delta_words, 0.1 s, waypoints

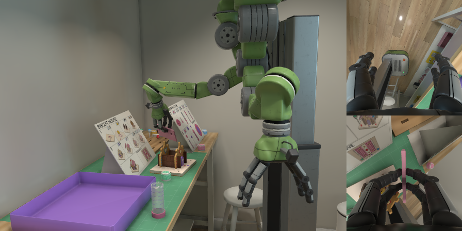R -54 312 1511, 19 87 45, 62 -46 63, 1, tips 18 -9 146, 18 8 146, -18 8 146, -18 -9 146. L 227 306 653, 0 100 0, -100 0 -6, 126, tips 18 74 147, 18 -74 147, -18 -74 147, -18 74 147. Base. Camera 496, -1 16 99, 100 3 0

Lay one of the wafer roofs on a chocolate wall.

R right 4 down 1 near 7 tipaway 2 ccw 1 tipright 1 close 1t500516491i500476487m500476487r500524487 B500500500
